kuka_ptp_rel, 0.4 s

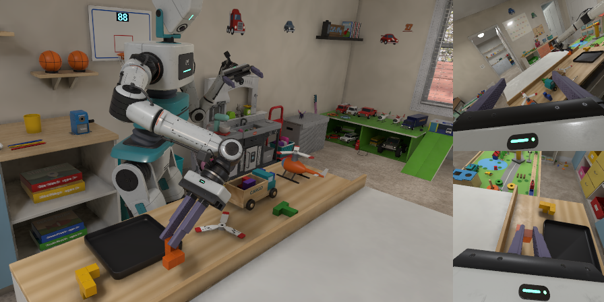R joints 60 73 -78 73 -132 100 128, 324 -710 110, -41 -61 -67, -82 57 -1, 22. L joints 6 21 32 137 -80 86 -47, 378 172 373, 48 -87 -11, -84 -42 -33, 128. Torso joints 366. Base. Camera 547 -1340 574, -15 93 -34, 98 18 6

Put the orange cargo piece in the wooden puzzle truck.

R: PTP_REL {A1 1.23, A2 2.25, A3 -0.21, A4 5.57, A5 -5.29, A6 -6.44, A7 -9.85}
R: GRIP(0.0)
L: PTP_REL {A1 -0.03, A2 -0.01, A3 0.06, A4 0.04, A5 0.04, A6 0.01, A7 0.01}
